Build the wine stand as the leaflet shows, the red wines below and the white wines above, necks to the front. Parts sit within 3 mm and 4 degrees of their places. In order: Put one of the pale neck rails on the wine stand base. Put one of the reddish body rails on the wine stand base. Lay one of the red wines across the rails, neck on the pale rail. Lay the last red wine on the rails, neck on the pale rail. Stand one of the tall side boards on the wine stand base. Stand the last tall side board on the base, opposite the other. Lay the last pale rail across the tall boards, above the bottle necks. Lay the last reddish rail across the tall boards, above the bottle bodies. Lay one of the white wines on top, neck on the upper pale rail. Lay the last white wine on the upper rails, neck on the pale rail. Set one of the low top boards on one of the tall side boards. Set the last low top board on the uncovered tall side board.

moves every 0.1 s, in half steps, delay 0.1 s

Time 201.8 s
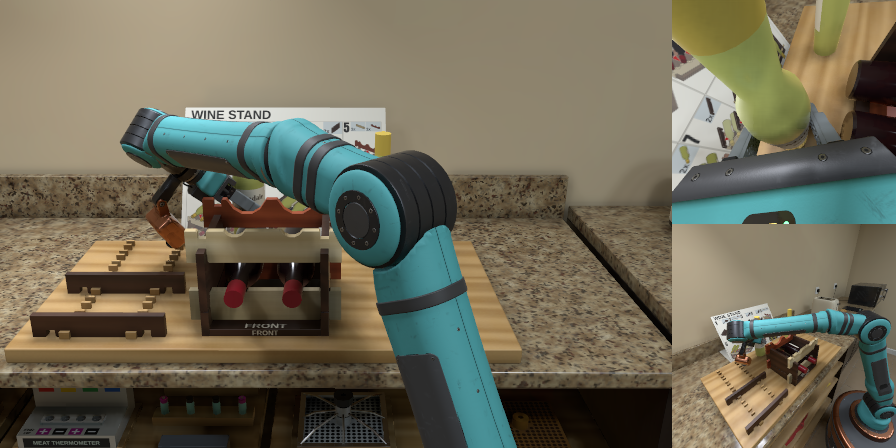C520 R462605555568565533541503409059

R513412479549532544500
R519420471554538553500
R523430464554542557500
R527438457552544558500
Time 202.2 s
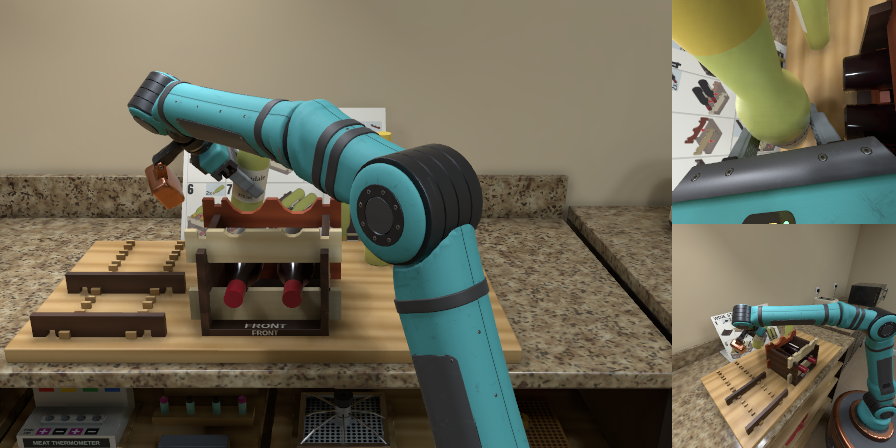C520 R464593552558571539520534408059

R529442451549544559500
R529448445546546560500
R533452440544546561500
R535458437540548564500
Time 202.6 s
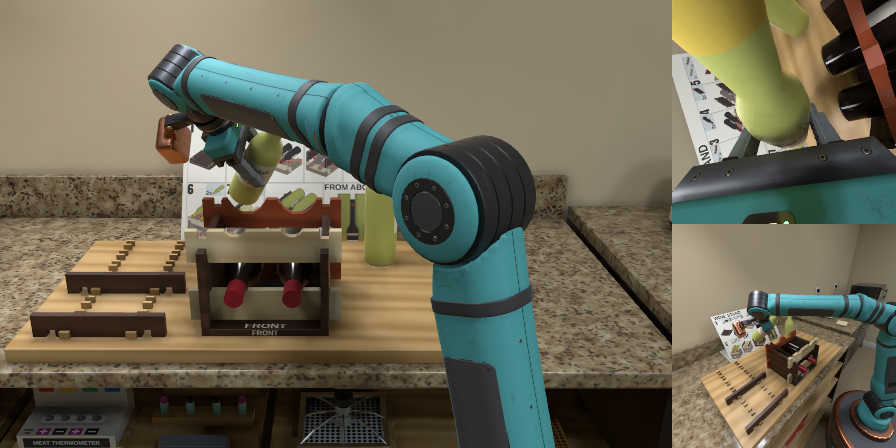C520 R468585545544576547483558421059

R537462433538548565500
R535466430535550567500
R537470427533550568500
R539474423530550569500
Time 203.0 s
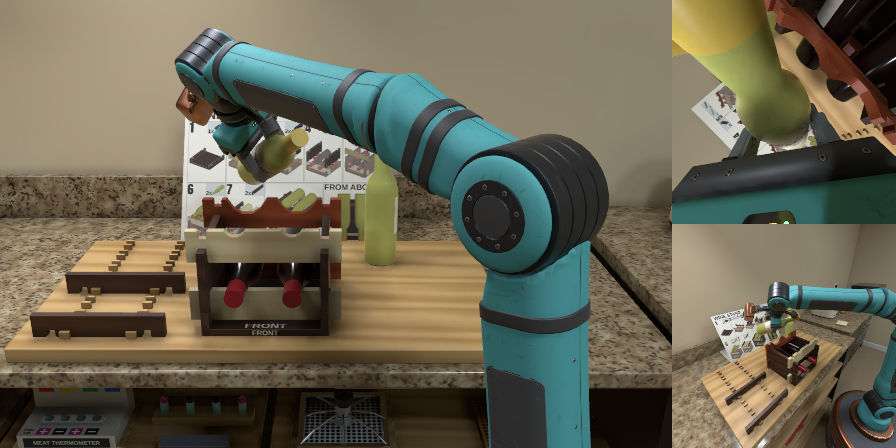C520 R474580535530579553443559444059

R539480421527550570500
R539488421525550571500
R539496423521548569500
R534508429518546566500
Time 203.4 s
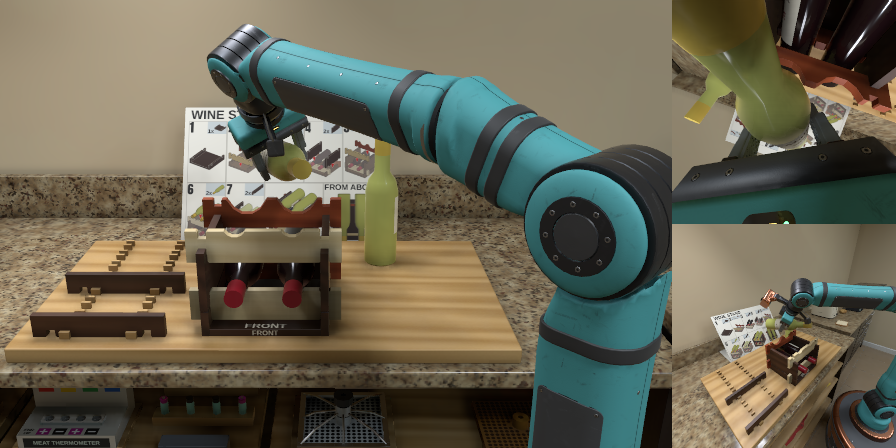C520 R479578523514579559412537472059

R531516437514540560500
R522528453510534550500
R514536467505524539500
R507536483503516523500
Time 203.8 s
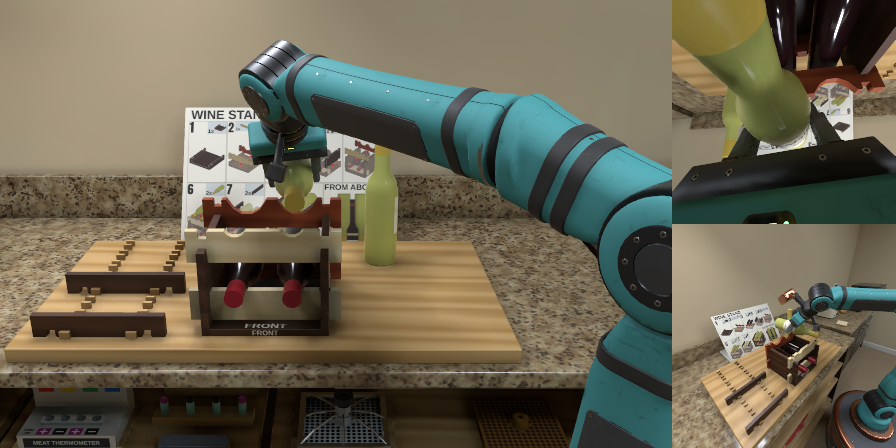C520 R484581514503577563400508495059

R504530491
hold
R502506496
hold
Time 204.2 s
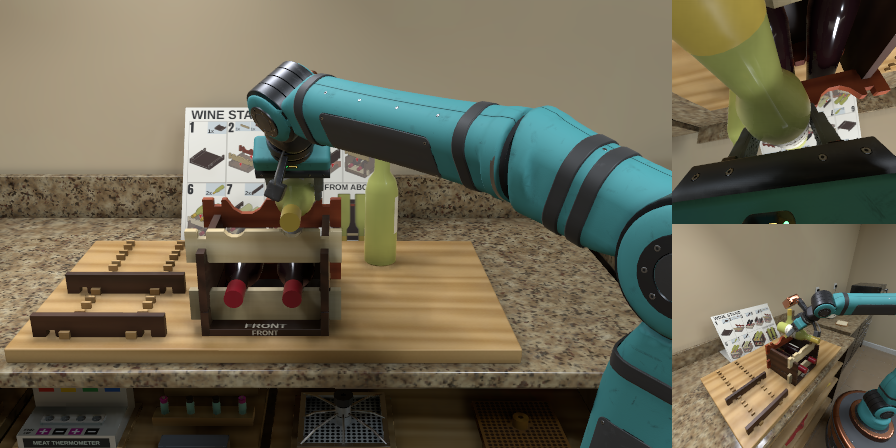C520 R484587513500577564400500500059

R502494496502500501500
hold
hold
hold
R503502499
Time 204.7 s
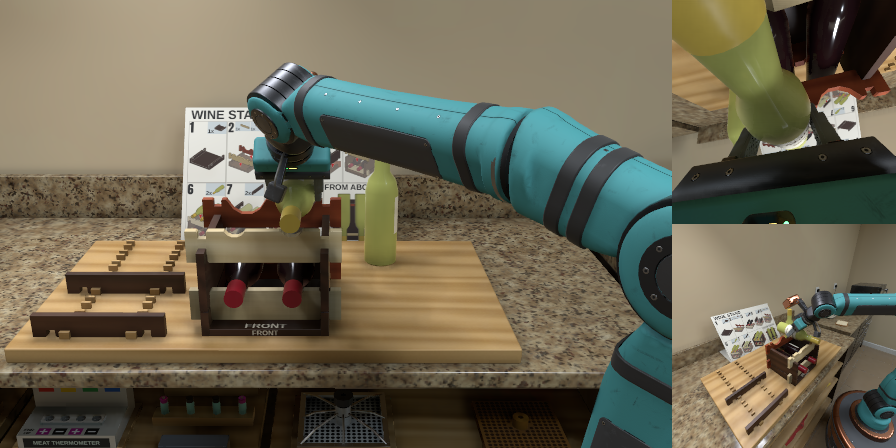C520 R484587513500577564400500500059

R502510501
R502520501
R501524498499500502500
R502522496
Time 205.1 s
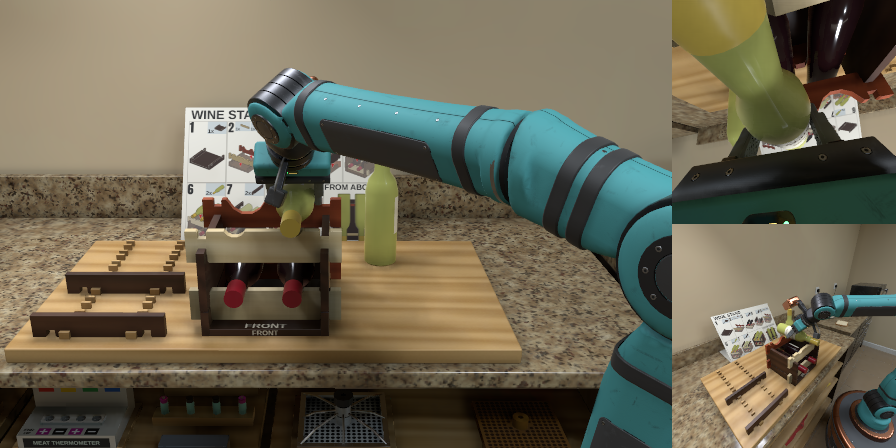C520 R484589513500577564400500500059

R502516496
R502508496
hold
hold
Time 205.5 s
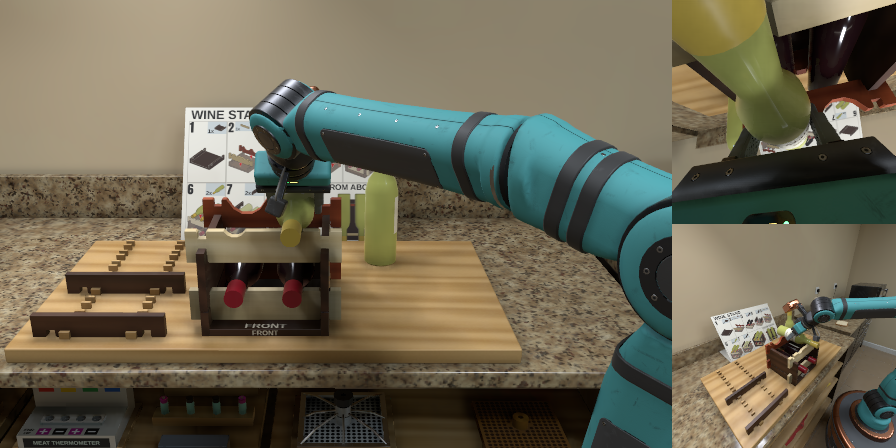C520 R484592513499577564400499500059

hold
R503500499500500500510
R503500499500500500509
hold
R501498498
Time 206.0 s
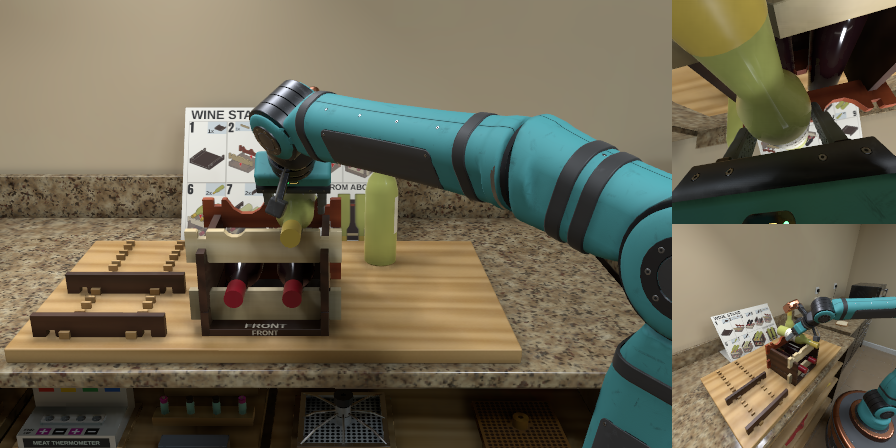C520 R484592513499577564400499500068

hold
R502494496
R502488490
R502476479
R501452457498502499500
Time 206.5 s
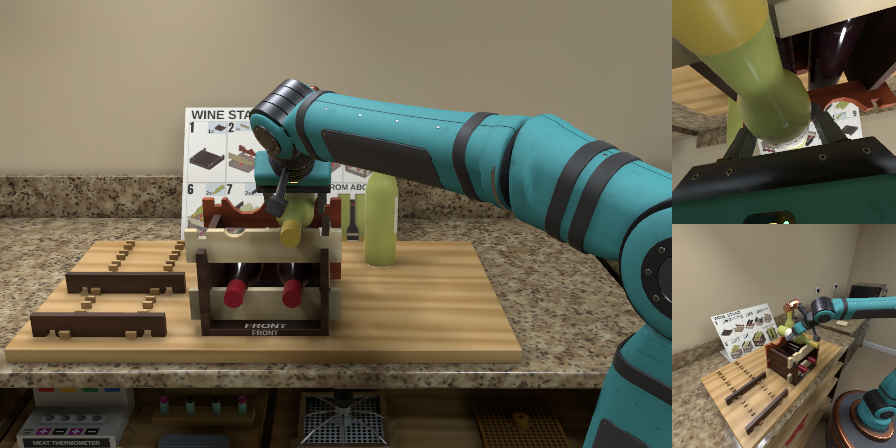C520 R484592513499577564400499500068

R505428435495504502500
R519414419486512507500
R540418413475524513500
R569442427464536520500
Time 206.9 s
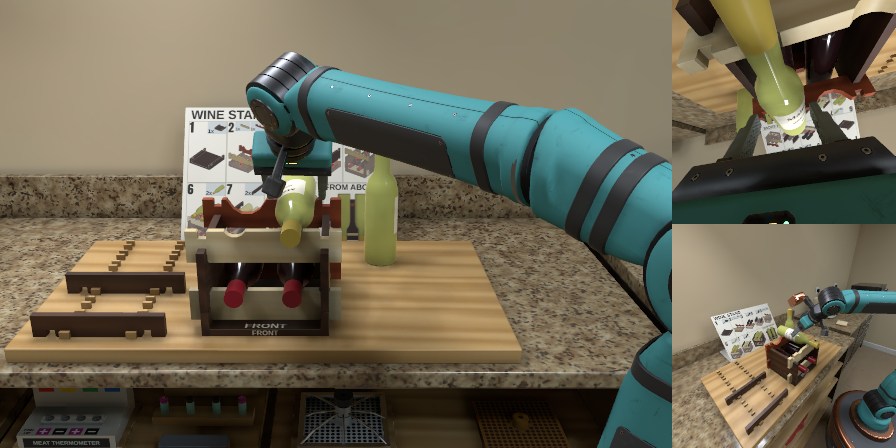C520 R486582503500579561400498503068

R593468448452546526516
R608494475449550529500
R612510501447552530500
R610522522448550531500
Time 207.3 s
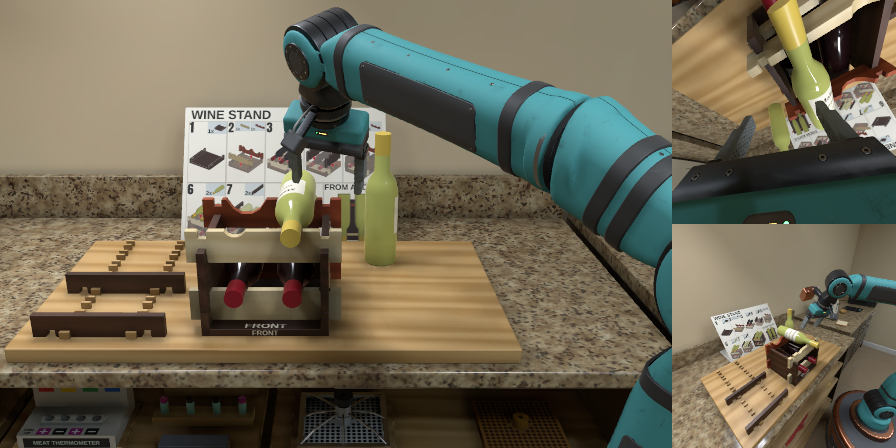C520 R499577495500591541405488528084

R605526539450548531500
R601530553453546530500
R598530567454544533500
R596530581453544535500
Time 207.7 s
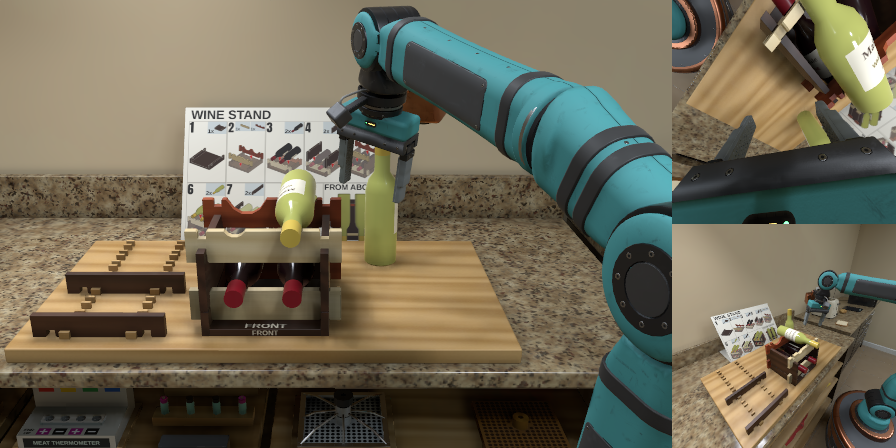C520 R515581501491598515418484555084

R595528596452544538500
R589528608451544540500
R582524621452544543500
R572524629455542546500
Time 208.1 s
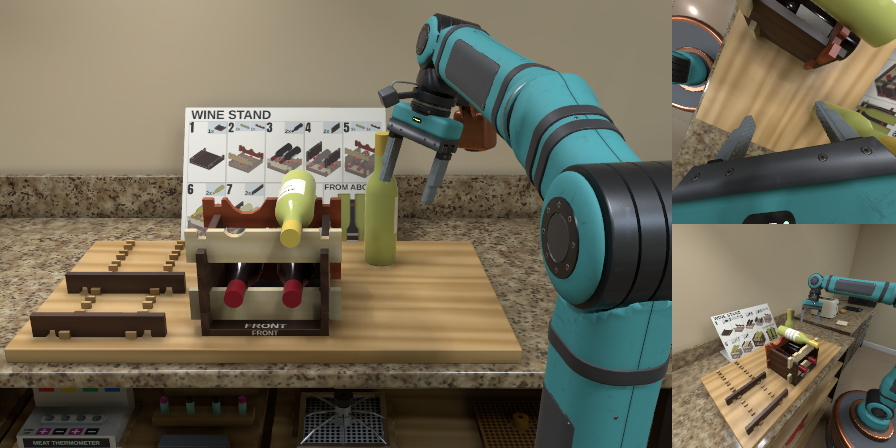C520 R530586517472596494437486577084

R558522637457542547500
R542522639459540548500
R516526628463536547500
R492530609468530545500
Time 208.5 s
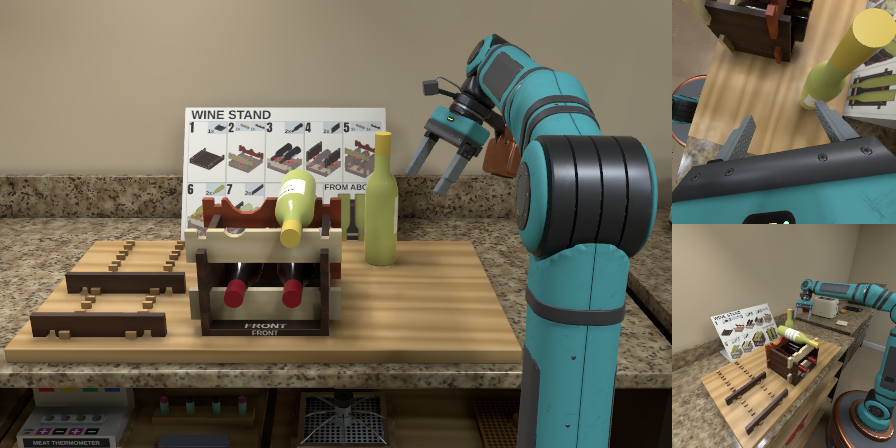C520 R539589539445582482460494591084

R467536573476524538500
R453538541484518528500
R453534515490510518500
R462526502
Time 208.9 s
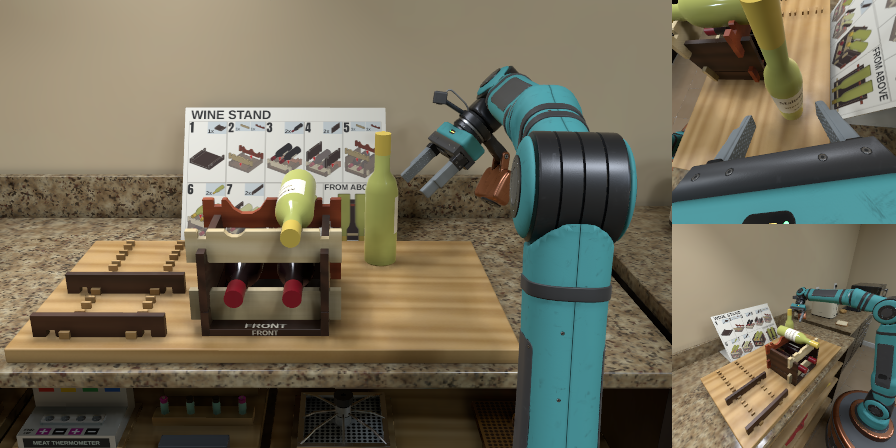C520 R534595551428566480473500596084

R477514497
hold
hold
hold
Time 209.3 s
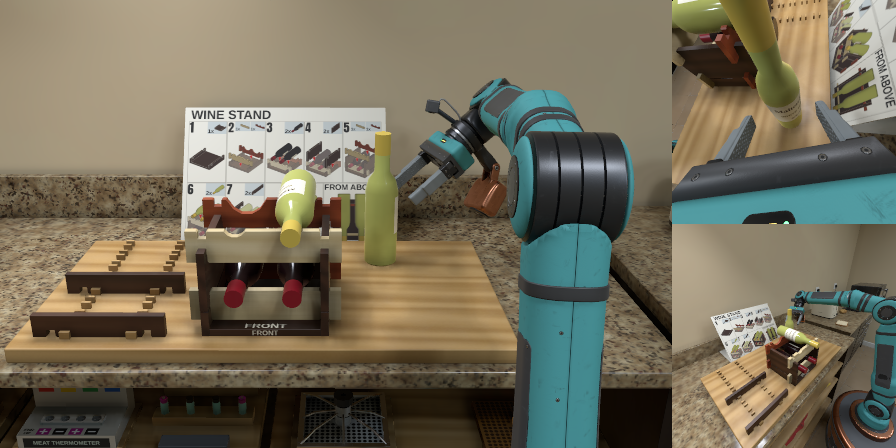C520 R531598551426564480474500596084

hold
hold
R499498497
R495500496
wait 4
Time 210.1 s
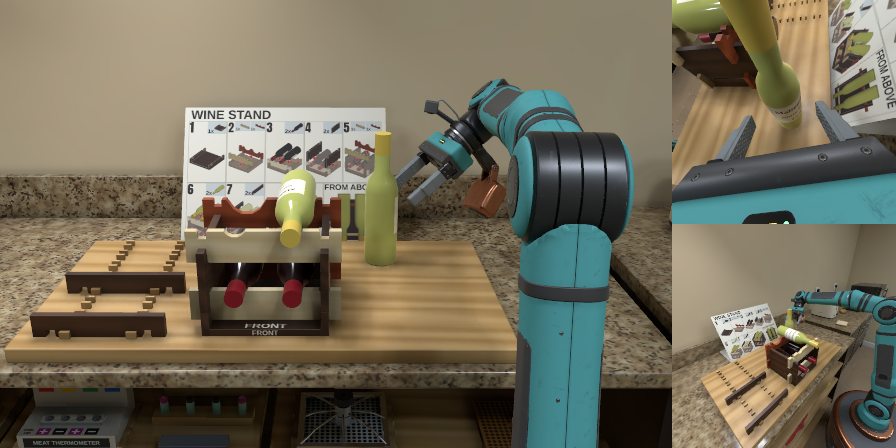C520 R530598551426564480474500596084

R493502495
R483510493
R468524489
R452538485
R444544483
